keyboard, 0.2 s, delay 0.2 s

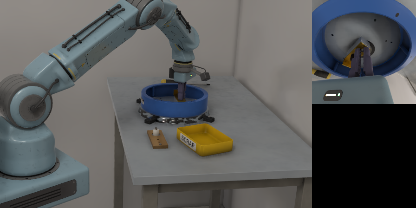R 104 544 1682, 0 100 -2, -44 -2 -90, 7. Camera 609, 1 32 95, 100 -3 0

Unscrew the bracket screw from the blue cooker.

> d1 q19 x7
